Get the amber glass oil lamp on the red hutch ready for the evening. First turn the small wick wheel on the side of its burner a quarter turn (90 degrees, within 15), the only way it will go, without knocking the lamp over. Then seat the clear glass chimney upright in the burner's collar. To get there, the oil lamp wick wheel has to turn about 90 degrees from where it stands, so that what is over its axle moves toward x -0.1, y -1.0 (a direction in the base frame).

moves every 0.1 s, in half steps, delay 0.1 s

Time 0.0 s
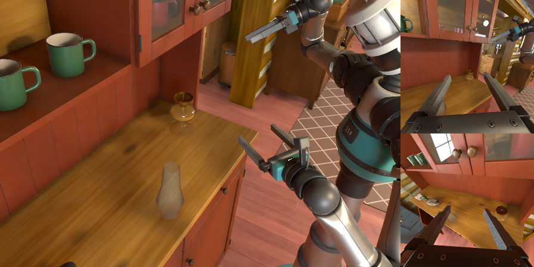C537 R544615526415549482499534594080e612639576 L544636436458507590589482543080e616679369

hold
R496504507501500502500
R486508518501500504492
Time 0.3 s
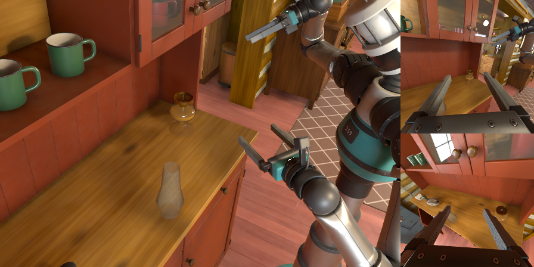C537 R544616526415549482499533594080e612640575 L544636436458507590589482543080e616679369

R473518532504502507500
R462528545505504511487
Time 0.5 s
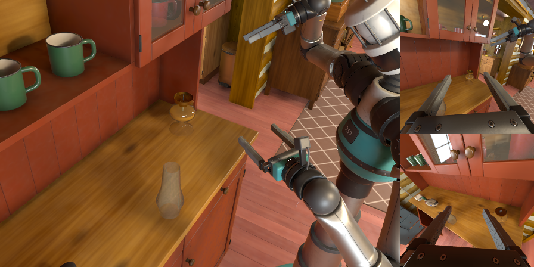C537 R541617529413547483498532595072e612644574 L544636436458507590589482543080e616679369

R458546553506504513500
R457564557508504514492
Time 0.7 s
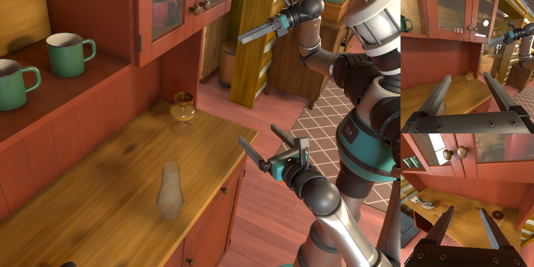C537 R536622535411543485498530595064e614653571 L544636436458507590589482543080e616679369

R460580552509504518500
R468590544509504518491e557610427
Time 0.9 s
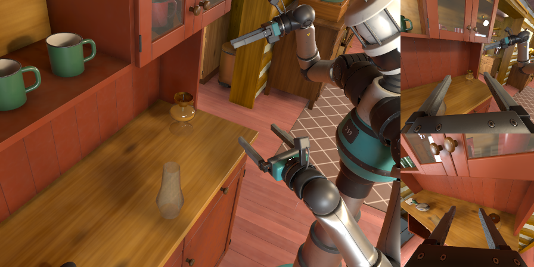C537 R532631541408538487498527596056e618666565 L544636436458507590589482543080e616679369

R479598530509504518500
R489602520511504520488
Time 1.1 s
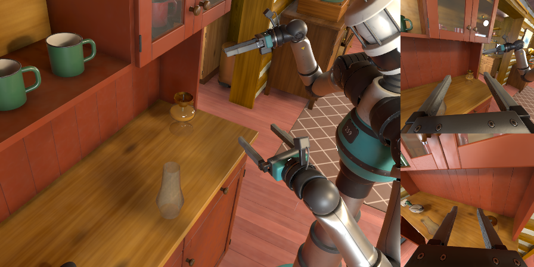C537 R529641545406532490498524597047e626677556 L544636436458507590589482543080e616679369

R492602510512506522500
R495600505511506524487
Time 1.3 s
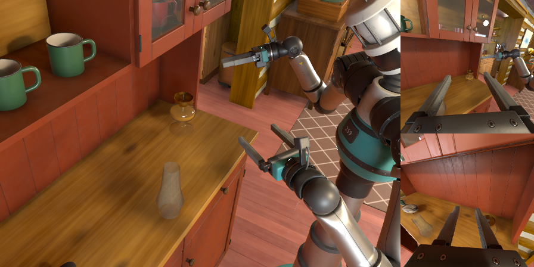C537 R529650546404526492498520598035e630682550 L544636436458507590589482543080e616679369

R489598513511506526500
R479594529513504524491e548510446
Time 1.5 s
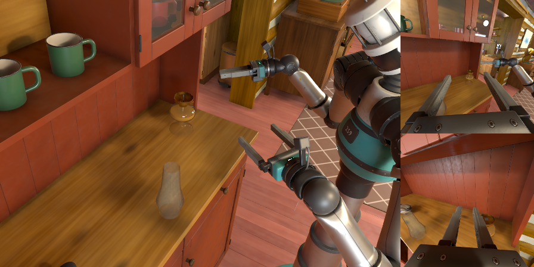C537 R527663548401515496498515599025e641690532 L544636435458507590589482543080e616679369

R472584536511504520500e530496490
R476570533509504518500
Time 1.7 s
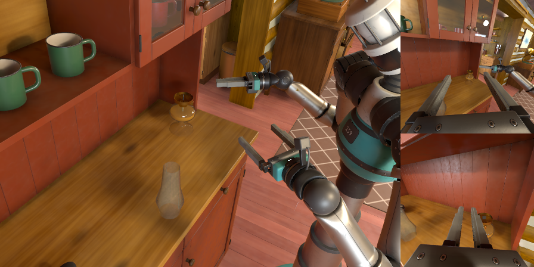C537 R525671550401510497499512599018e643690531 L544636435458507590589482543080e616679369

R481562528509504516500e507492517
R481560530508504514500e482510488
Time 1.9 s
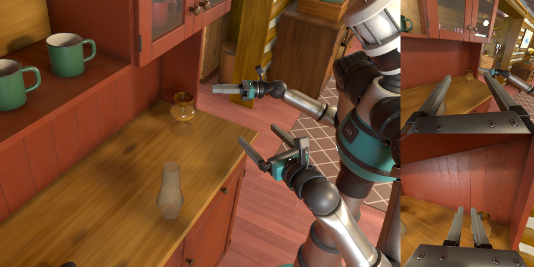C537 R522680554400502499500508600018e646688533 L544636436458507590589482543080e616679369

R480560532507504512500e455532450
R479558529508504514500e436540430
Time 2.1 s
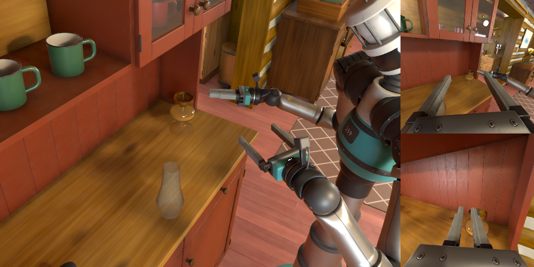C537 R520687558400498501501506600018e641692528 L544636436458507590589482543080e616679369

R480558526509504516500
R480558526509504516500
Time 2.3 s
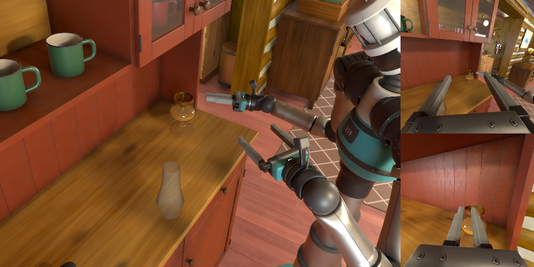C537 R518693561400492503502504600018e633696520 L544636436458507590589482543080e616679369

R483550523507504512500
R488538518506502509500
